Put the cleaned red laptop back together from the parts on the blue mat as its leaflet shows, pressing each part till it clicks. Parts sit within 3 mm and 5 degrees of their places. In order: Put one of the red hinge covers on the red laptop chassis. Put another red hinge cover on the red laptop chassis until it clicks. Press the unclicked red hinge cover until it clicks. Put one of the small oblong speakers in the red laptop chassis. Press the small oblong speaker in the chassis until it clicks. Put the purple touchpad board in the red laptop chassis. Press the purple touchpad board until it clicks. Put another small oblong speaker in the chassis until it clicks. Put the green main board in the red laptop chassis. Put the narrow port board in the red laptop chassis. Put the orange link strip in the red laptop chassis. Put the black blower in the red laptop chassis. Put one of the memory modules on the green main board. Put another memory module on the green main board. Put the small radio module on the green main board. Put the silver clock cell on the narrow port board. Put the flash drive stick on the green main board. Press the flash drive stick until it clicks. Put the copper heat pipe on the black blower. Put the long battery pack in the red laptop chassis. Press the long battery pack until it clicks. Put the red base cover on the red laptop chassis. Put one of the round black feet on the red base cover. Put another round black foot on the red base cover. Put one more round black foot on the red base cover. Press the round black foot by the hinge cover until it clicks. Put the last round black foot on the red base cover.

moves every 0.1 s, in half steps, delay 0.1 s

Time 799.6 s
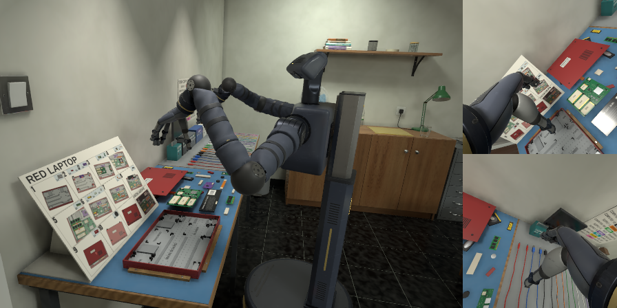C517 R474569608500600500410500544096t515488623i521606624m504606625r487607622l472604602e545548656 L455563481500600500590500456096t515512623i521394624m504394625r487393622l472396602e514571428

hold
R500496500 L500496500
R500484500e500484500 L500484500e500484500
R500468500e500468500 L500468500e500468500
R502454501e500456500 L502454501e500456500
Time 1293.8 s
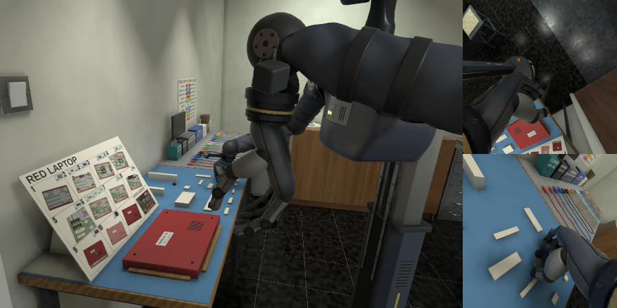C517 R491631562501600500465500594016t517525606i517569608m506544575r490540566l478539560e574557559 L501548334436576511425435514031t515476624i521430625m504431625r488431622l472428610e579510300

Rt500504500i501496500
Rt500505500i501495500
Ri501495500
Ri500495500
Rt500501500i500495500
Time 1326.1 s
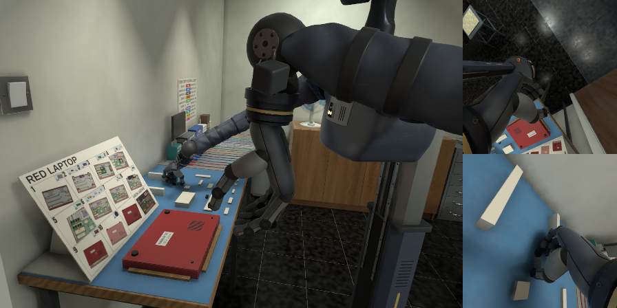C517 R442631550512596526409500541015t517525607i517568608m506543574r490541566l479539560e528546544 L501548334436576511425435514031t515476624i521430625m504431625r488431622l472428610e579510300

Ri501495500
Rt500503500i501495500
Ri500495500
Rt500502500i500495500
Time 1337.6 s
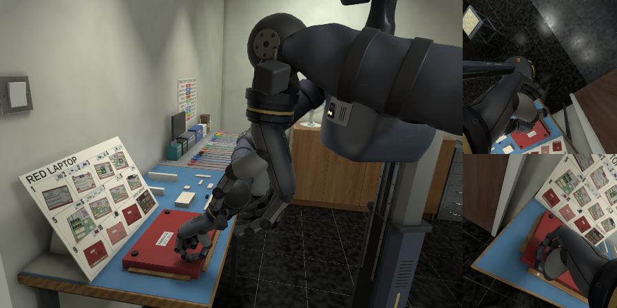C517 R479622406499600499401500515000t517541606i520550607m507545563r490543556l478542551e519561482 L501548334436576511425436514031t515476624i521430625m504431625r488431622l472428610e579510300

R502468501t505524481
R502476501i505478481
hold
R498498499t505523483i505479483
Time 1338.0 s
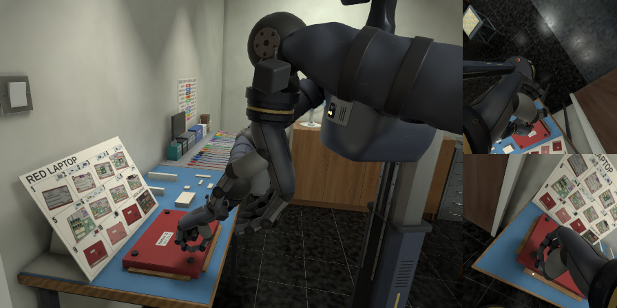C517 R479616407499600499401500515000t517541606i520550607m507545563r490543556l478542551e517560483 L501547334436576511425435514031t515476624i521430625m504431625r488431622l472428610e579510300

Rt504521484i504481484
Rt504518487i504484487m500501499r500500499
Rt503514490i503488490m500501497r500501498l500501498
Rt502511492i502490492
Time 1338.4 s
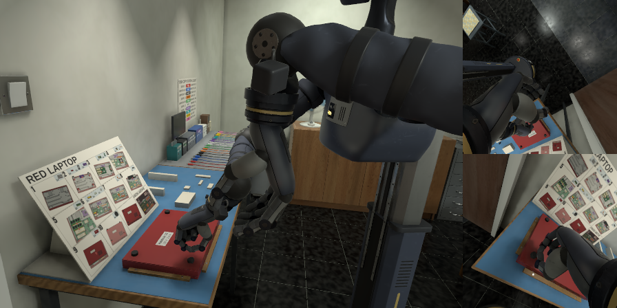C517 R479616407500600499401500515000t517541606i519550607m507545562r490543556l478542551e517560483 L501548334436576511425435514031t515476624i521430625m504431625r488431622l472428610e579510300

Rt502509493i502492494m500501497r500501498
Rt503507496i501499499m500500499
Rt520517496i499514510m500495515r500497502l500499500
Rt535528491i497557514m498511552r500495530l503494511
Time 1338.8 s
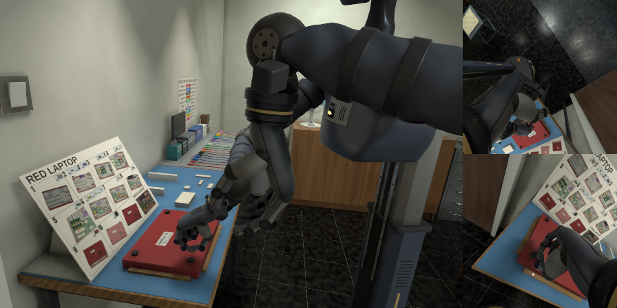C517 R479616407500600499401500515000t522543606i520554610m507544563r490543554l478543549e517560483 L501548334436576511425435514031t515476624i521430625m504431625r488431622l472428610e579510300

Rt539539482i501583493m497562564r496524562l498504542
Rt524540476i508569482m498609527r491582555l488545553
Rt507536473m500591495r492600517l478584523
Rt496524481i506510491r497572486l483574496
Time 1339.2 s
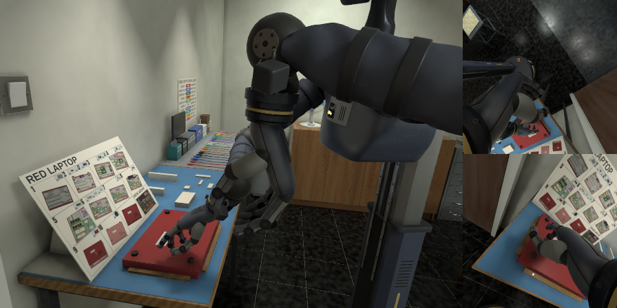C517 R479616407500600499401500515032t562591582i525638603m504638616r483611619l465582605e517560483 L501548334436576511425435514031t515476624i521430625m504431625r488431622l472428610e579510300

Rt498510490i501499501m500508493l492536484
Rt498498502i494478517m499480512r501497502l499507494
Rt496480513i490446527m499432514r502452516l502481511
Rt485465515i493423520m501405481r505412494l512440509
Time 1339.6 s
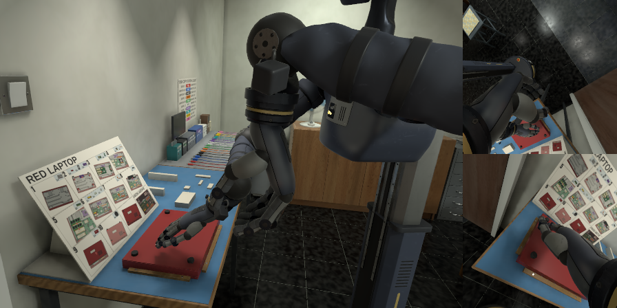C517 R479616407499600499401500515016t558599576i522627613m504634617r483632608l459618590e517560483 L501548334436576511425435514031t515476624i521430625m504431625r488431622l472428610e579510300

Rt472455505i498433506m503424454r506418461l517424480
Rt471462496i501462497m502466455r506455448l513445459
Ri500488498r502489466l509481465
Rt491490497i500497499m500499493l503498485
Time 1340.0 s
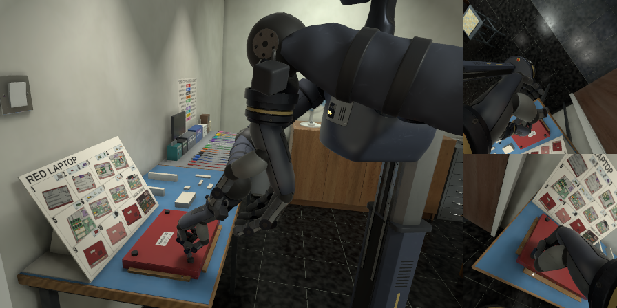C517 R479616407499600499401500515000t526548583i517552626m506543577r490541570l476539565e517560483 L501548334436576511425435514031t515476624i521430625m504431625r488431622l472428610e579510300

Rt496496498i500495499l501500495
R495498504t497498498i500496499
R483494512501500498500
R481496515
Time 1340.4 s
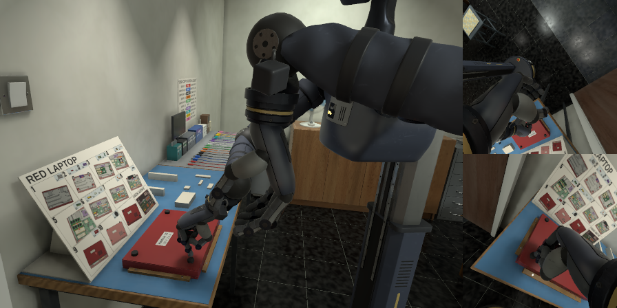C517 R477615408500600500401500515000t521545581i517548625m506543574r490540566l477539560e517559484 L501548334436576511425435514031t515476624i521430625m504431625r488431622l472428610e579510300

R486508512
R492514507
hold
R500500500502500501500
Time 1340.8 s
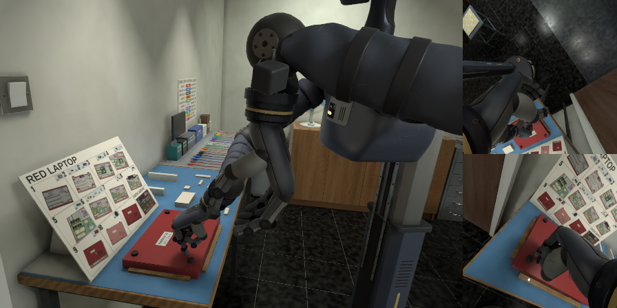C517 R475617409500600500401500515000t521544580i517548625m506543574r490540566l477539560e517559485 L501548334436576511425435514031t515476624i521430625m504431625r488431622l472428610e579510300

hold
R500500500
R500504500
R500506500
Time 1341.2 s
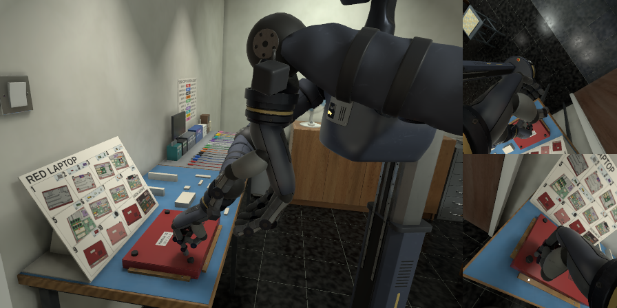C517 R475617409500600501401500515000t521544580i517548625m506543574r490540566l477539560e517559484 L501548334436576511425435514031t515476624i521430625m504431625r488431622l472428610e579510300

R500508500
R500510500
R500508500
R502506501
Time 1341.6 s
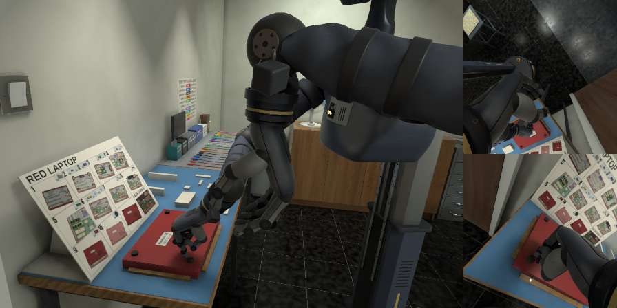C517 R475619409500600501401500515000t521544580i517548625m506543574r490540566l477539560e517560484 L501548334436576511425435514031t515476624i521430625m504431625r488431622l472428610e579510300

R503504500
R504502498
R505500496
R505500496
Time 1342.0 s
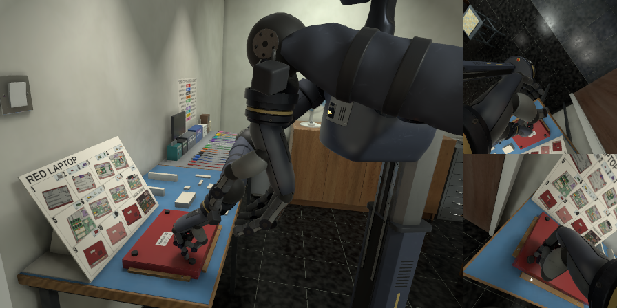C517 R476620409500600501401500515000t521544580i517548625m506543574r490540566l477539560e518560483 L501548334436576511425435514031t515476624i521430625m504431625r488431622l472428610e579510300

R504500498
hold
hold
R499492502e492492504
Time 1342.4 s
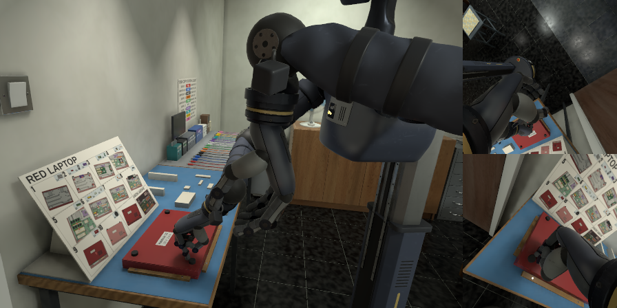C517 R476620408500600501401500515000t521544580i517548625m506543574r490540566l477539560e518561483 L501548334436576511425435514031t515476624i521430625m504431625r488431622l472428610e579510300

R499484502
R499484502
R499490502498500499500
R499494502
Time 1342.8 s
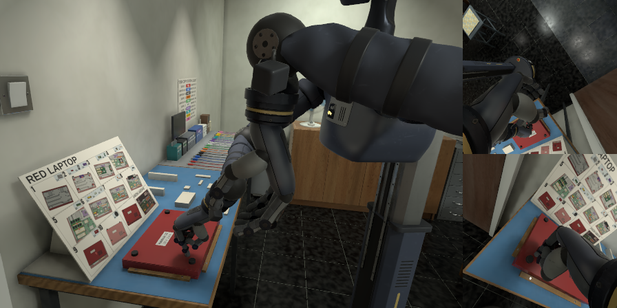C517 R476617409500600500401500515000t521544580i517548625m506543574r490540566l477539560e517559484 L501548334436576511425435514031t515476624i521430625m504431625r488431622l472428610e579510300

hold
hold
hold
R509500494
R517500491
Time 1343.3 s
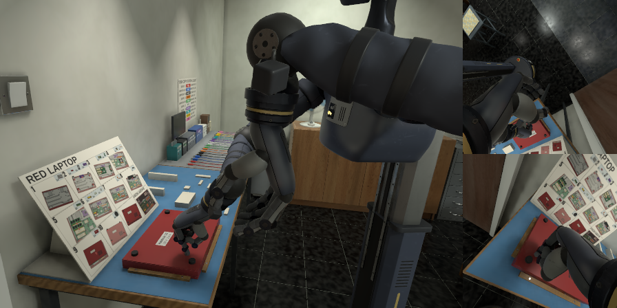C517 R476617409500600500401500515000t521544580i517548625m506543574r490540566l477539560e517559484 L501548334436576511425435514031t515476624i521430625m504431625r488431622l472428610e579510300

R517500491
R513500493
R508502496
R503508500
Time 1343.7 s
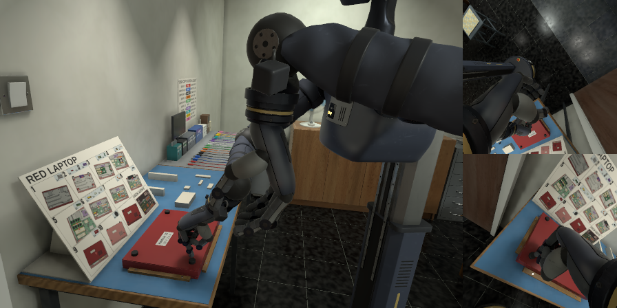C517 R480617407500600500401500515000t521544580i517548625m506543574r490540566l477539560e518560483 L501548334436576511425435514031t515476624i521430625m504431625r488431622l472428610e579510300

R500510500
R500510500
R500512500
R501516498
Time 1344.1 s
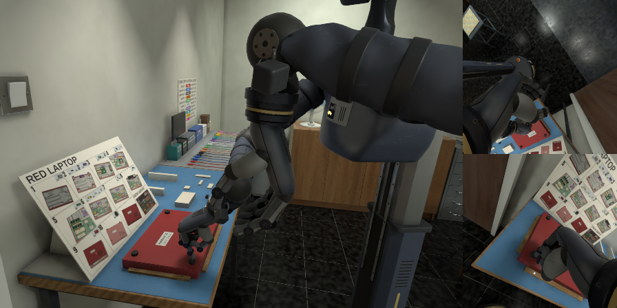C517 R479618407500600500401500515000t521544580i517547624m506543574r490540566l477539560e518560483 L501548334436576511425435514031t515476624i521430625m504431625r488431622l472428610e579510300

R503522500
R503526500i500502501
hold
hold
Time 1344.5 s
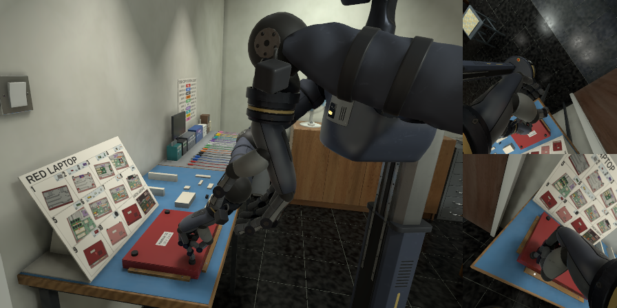C517 R479619407499600499401499515000t521544580i518545624m506543574r490540566l477539560e518561483 L501547335436576511425435514031t515476624i521430625m504431625r488431622l472428610e579510300

hold
R504510498i499504501
R504496498
R503488500i499504501
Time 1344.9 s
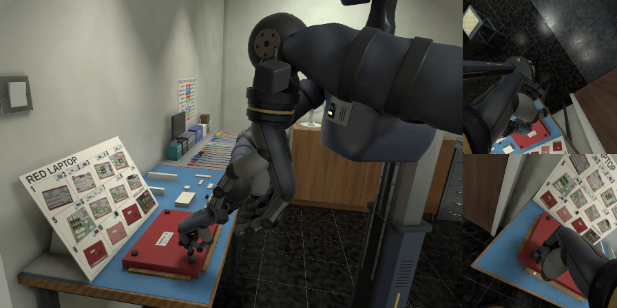C517 R480618407500600500401500515000t521544580i517546624m506543574r490540566l477539560e518561483 L501548334436576511425435514031t515476624i521430625m504431625r488431622l472428610e579510300

R500482500e492488501
R502486501i500502501
hold
hold
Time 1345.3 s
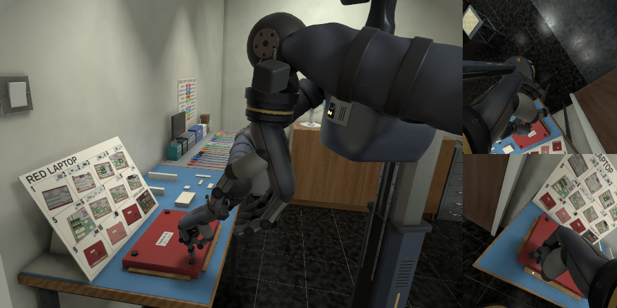C517 R480616407500600500401500515000t521544580i517548625m506543574r490540566l477539560e517559483 L501548334436576511425435514031t515476624i521430625m504431625r488431622l472428610e579510300

hold
hold
Rt500500507i499508502
Rt498492528i497524504
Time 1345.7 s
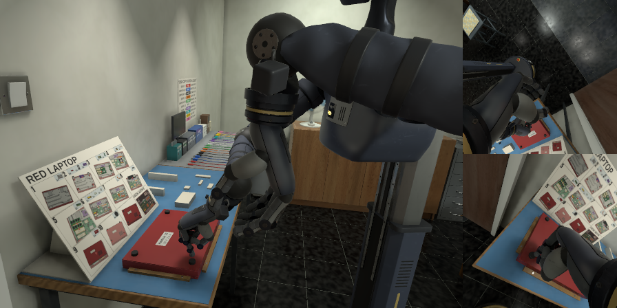C517 R480616407500600500401500515000t521544582i517550625m506543574r490540566l477539560e517559483 L501548334436576511425435514031t515476624i521430625m504431625r488431622l472428610e579510300

Rt496469542i497544502l501500500
Rt495447534i499542499
Rt496453515i500533495l501500500
Rt499475501l501500500
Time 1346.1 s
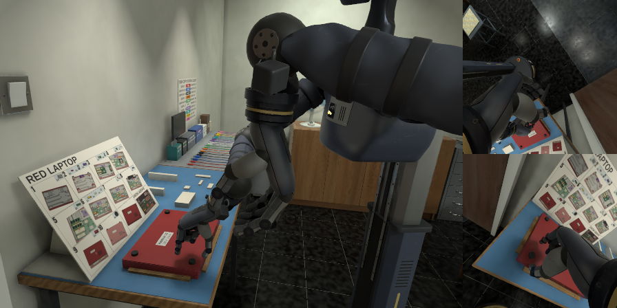C517 R480616407500600500401500515048t516505626i515594627m506543574r490540566l478539560e517559483 L501548334436576511425435514031t515476624i521430625m504431625r488431622l472428610e579510300

Rt499490498
Rt500496499
R500498503t500505500i500496501
R501492518498498499500t500514501i500488501
